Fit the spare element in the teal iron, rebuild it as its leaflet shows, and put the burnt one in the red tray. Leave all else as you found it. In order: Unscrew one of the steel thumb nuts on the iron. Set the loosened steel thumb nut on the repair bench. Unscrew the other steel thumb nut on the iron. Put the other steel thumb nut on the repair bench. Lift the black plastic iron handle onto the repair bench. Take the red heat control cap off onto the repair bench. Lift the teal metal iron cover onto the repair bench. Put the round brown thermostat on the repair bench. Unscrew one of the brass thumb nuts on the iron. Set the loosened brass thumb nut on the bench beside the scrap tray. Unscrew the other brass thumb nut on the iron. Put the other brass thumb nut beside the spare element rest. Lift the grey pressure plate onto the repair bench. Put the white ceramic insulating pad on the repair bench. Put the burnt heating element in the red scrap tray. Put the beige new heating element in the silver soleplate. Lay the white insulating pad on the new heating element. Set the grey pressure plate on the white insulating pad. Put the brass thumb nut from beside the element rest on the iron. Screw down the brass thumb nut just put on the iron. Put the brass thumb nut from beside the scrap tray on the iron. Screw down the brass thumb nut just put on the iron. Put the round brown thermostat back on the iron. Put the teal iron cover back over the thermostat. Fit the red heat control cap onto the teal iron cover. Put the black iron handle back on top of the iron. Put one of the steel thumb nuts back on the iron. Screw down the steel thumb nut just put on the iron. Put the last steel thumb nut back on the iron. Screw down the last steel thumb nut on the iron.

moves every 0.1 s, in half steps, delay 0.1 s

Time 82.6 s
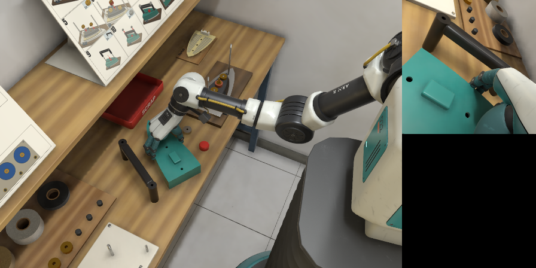C553 R480754426502600497417500445087t516496624i523600625m507597625r490543555l478542551e567692406

Rt501535499i499478502m499486500
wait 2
Rt500518501i500489502m500493500
Rt500499500i500499500m501500500
Rt500498500i500502500m500502500
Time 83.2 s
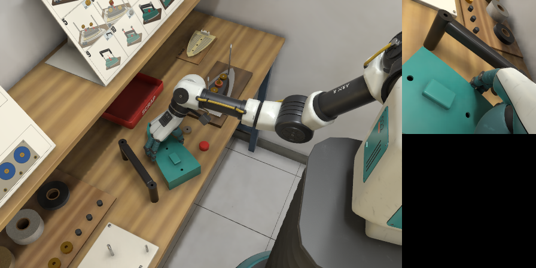C553 R480754426501600497417499445088t516496624i523600625m506597625r490543555l478542551e567692406

R502498497t500496500i500504500m500504500
Rt500494499i500505500m500508500r500499502l500499501
Rt500494499i500505499m500508500r501496504l501497503
Ri500501500m500505500r500499505l500499504
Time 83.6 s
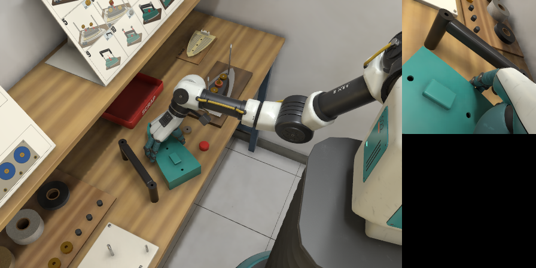C553 R481754426502600497417500445096t515490624i524606624m507604626r490543556l478541551e567692406

Rt500499500r500499503l500499503
Rr500500506l501500506
hold
R501488498r500500505
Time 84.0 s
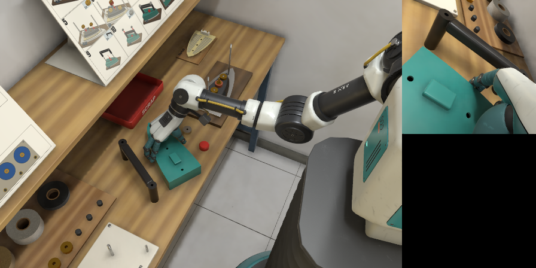C553 R481754426502600497417500445096t515488623i524607624m507607626r490540564l479539558e567692406

R501470498r500500502
R501456498
R501450498
R501460498
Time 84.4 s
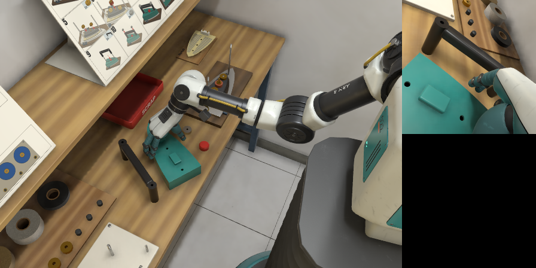C553 R481747426501600498417500445096t515488623i524607624m507607626r490540566l479540559e569693406

hold
hold
hold
R513490522502508501500t500505502i500494502m500494500
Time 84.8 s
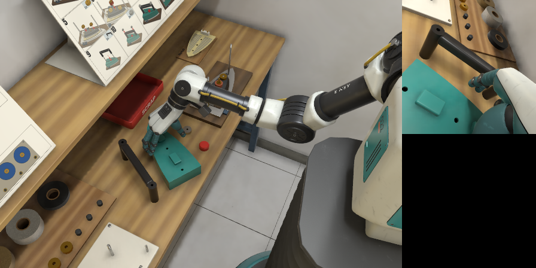C553 R481745426502600497417500445096t515488623i524607624m507607626r490540566l479540559e569693407

R526482548503520502500t500512501i500488501m500488499
R543476576504532501500m500489500
R551474589504538501500t499512500i500490500m500488500
R556472598504540501500t499511500i500489500m500487501
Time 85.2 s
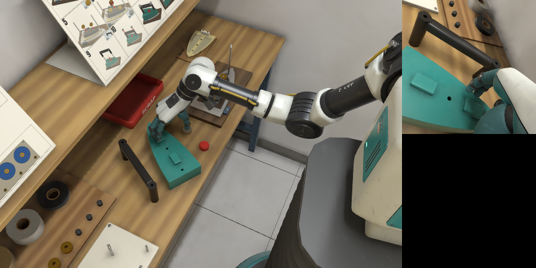C553 R488741440501600500408501462079t515500624i523594625m507594625r490540566l479540559e579694414

R553472598506540502500t500513500i500488500m500488500
R553472598507540500500t500513500i500490500m500488500
R555472600507542500500t500511500i500489500m500489500
R557478596506540502500t500505500i500497500m500496500
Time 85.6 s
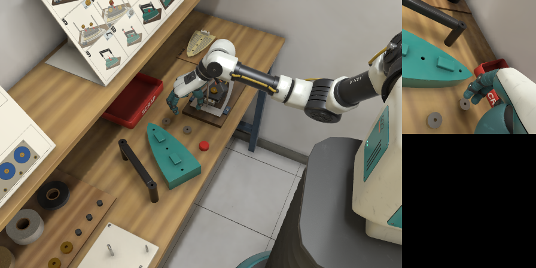C553 R499736460500600504401501489049t515515624i523580626m507578626r490540566l479540559e592692425

R561486594504540501500t502524495i499487498m499488497r500500498l500500498
R567496594502540501500t500502499i500497499m500497499r499500500l500499500
R570504593499540502500t502522494i499486497m499487496r500500499l500500499
R570518599499540502500t494486503i501503501m500504502r500500501l500500501
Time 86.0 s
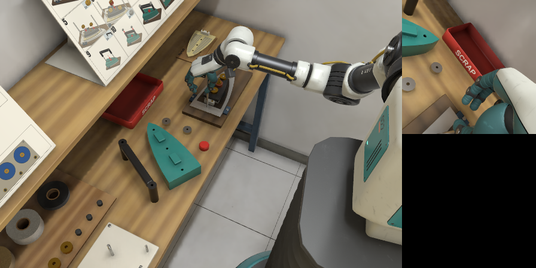C553 R509735475500600504401500513027t525530622i523572624m506571624r490540565l479539559e602688433

R561526594496540502500t493489502l500500501
R547534571494536501500t497486503r500500501
R530536546494530501500
R515538519497520500500t500499500
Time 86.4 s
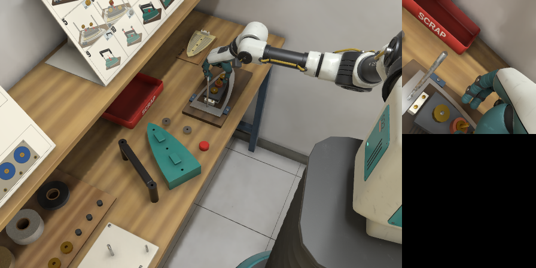C553 R522742494500600500409500540040t514519624i524574625m506574626r490540566l479539560e609683439

R505538504
R500524497
R500510497
hold
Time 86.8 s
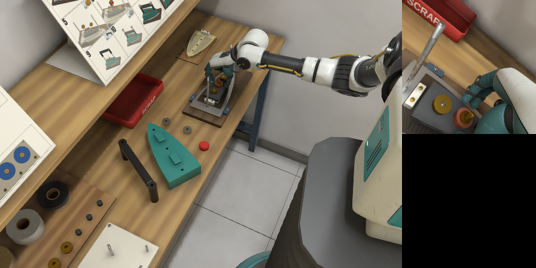C553 R522748495500600500410500544040t515519624i524574625m506574626r490540566l479539560e607685437

hold
hold
Rt500512500i500488500m500487500
R500496497
Rt500512500i500487500m500486499
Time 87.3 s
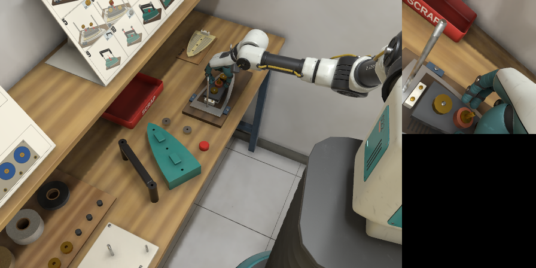C553 R522748495500600500410500544030t515524625i524569626m506568626r490540566l479539560e607685437

Rt500505500
Rt501505498i499498499m500497498
Rt502512496i499496498m500495497r500500498l500500498
Rt502519494i498493497m500493496r500500497l501500497
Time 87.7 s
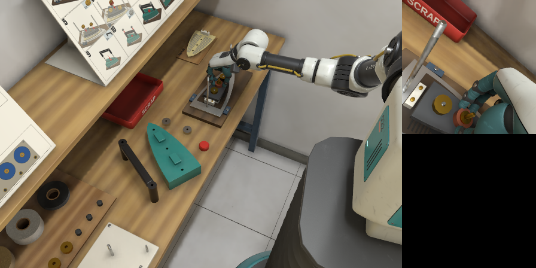C553 R522748495500600500410500544022t515527625i524563626m506563626r490540566l479539560e607685437

Rm500492496
Rt501518495i499491497m500491497r500500497l501501497
Rr500500497
Ri499491497l500500498
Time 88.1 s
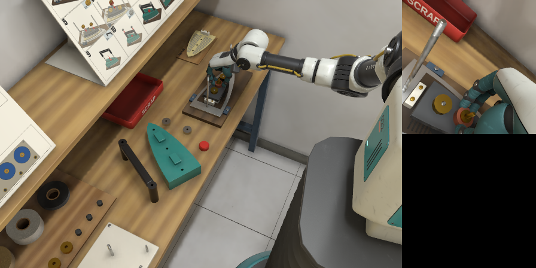C553 R522748495500600500410500544020t515528624i524563625m507563625r490540562l479540556e607685437

Rr500500497l500500498
hold
Rr500501497l500501498
hold
R500494497
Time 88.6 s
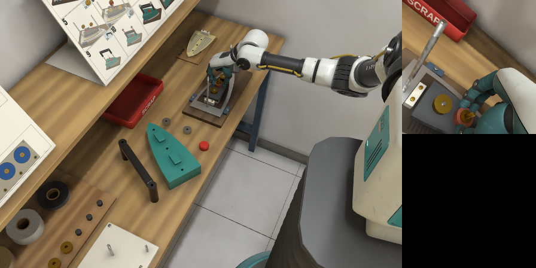C553 R522748495500600500410500544020t515528624i524563625m507563626r490541558l479540553e607685437

R500490497r500501498l500501498
R500486497
R500480497
R500472497m499491496r499502499
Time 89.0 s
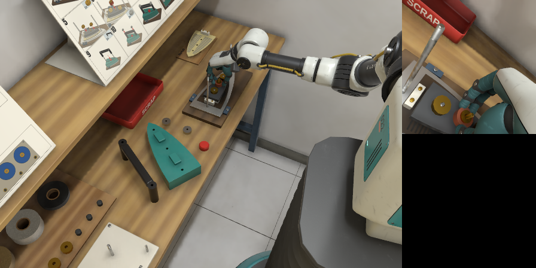C553 R522746495500600500410500544020t515528624i524563625m507563626r490542556l478541551e608684437

R500466497
R500466497
R500468497
R501470498
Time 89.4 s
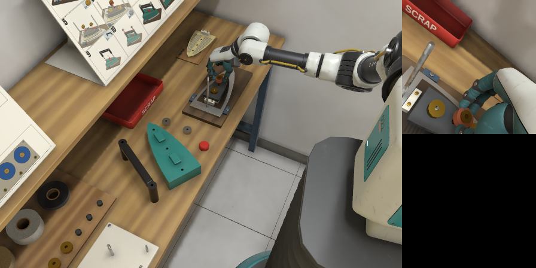C553 R522740495500600500410500544020t514528624i524563625m506562626r490543556l478541551e610682440

R501480498
hold
R500496497
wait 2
R505494474500502500500
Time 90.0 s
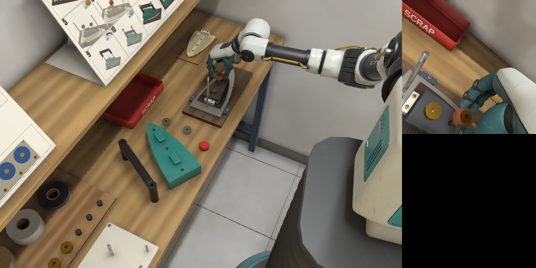C553 R522738495500600500410500544020t515528624i524563625m506562625r490543556l478541551e611681441

R512496448500506500500
R519506419500510500500
R521518403500514500500
R516530394500514500500
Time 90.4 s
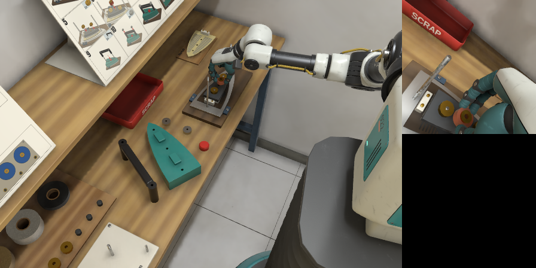C553 R524739484500600500412500548020t515528624i524563625m506562625r490543556l478541551e619685435

R504534395500514500500
R490538397500514500500
R476538399500514500500
R470538401501514498500
